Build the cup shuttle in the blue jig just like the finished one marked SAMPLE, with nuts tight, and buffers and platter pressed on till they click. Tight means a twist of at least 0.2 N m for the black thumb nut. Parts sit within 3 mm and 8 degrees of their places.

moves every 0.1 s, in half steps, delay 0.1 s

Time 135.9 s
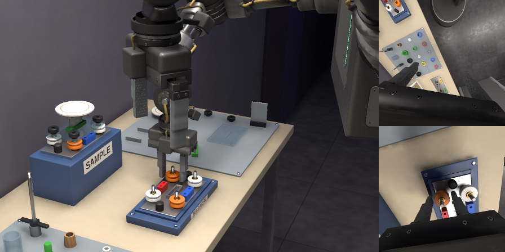C524 R493672563500600500591500459044e514572612 L491582438500600500548500413110e530501391

R501478502
R506456508500498500500
R514434522
R529432546500490500477e517444554
R546452569499478498500
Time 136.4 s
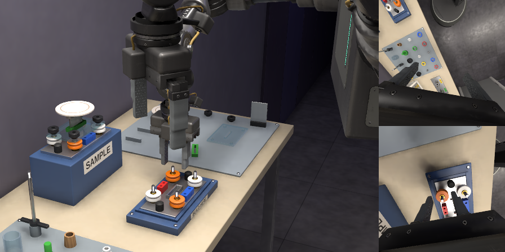C524 R495662566500600500592500460044e514567616 L491582438500600500548500413110e530501391

R559476587499464498500
R562490595500456500500
R562498595500450500500
R561500593500448500500
R561498593502448499500e573486579
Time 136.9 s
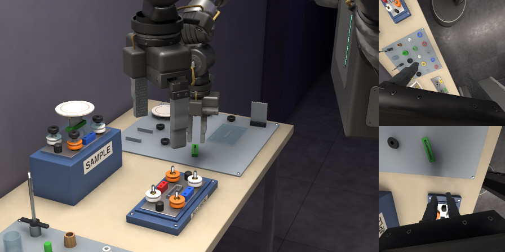C524 R509657588500600500600500494021e526560637 L491582439500600500548500413110e530501391

R561498593502450499500e579482578
R561498593500450500500
R564500594499448498500
R562498595500448500500
R562498595502448499500
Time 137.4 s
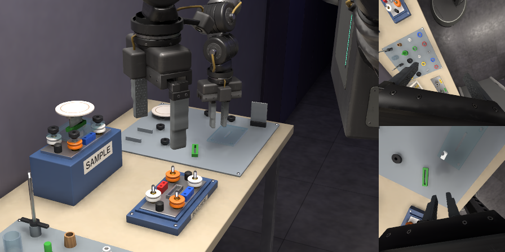C524 R526656615500600500591500542021e553557660 L491582438500600500549500413110e530501391

R563498592502448499500
R562498590500450500500
R561498593500450500500e618494537
R562498595500448500500
R562498595500448500500
